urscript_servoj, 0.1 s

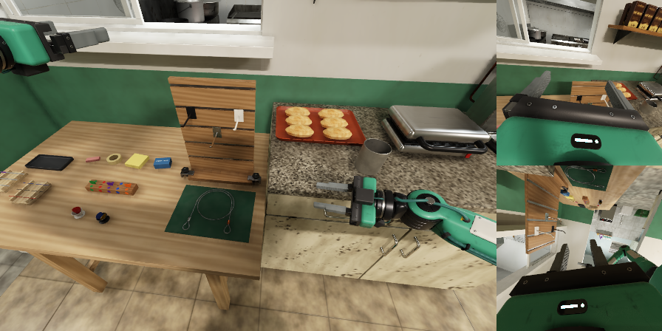R joints 10 75 -29 129 -43 23 85, 462 -199 252, 39 90 -21, -88 30 -36, 42. L joints 72 71 -38 128 54 -52 -137, 583 295 592, 94 -33 -7, -33 -94 -3, 110. Torso joints 681. Camera 136 -3 676, 72 -3 -69, -4 -100 0
servoj([0.1809, 1.3121, -0.5128, 2.2538, -0.7496, 0.3929, 1.4818]) # right
rq_move(157) # right
servoj([1.2556, 1.2442, -0.6558, 2.2379, 0.9389, -0.9046, -2.3906]) # left
rq_move(0) # left
set_torso([0.681])

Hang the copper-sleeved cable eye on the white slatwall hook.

servoj([0.2189, 1.2900, -0.6384, 2.2863, -0.8343, 0.2221, 1.5828]) # right
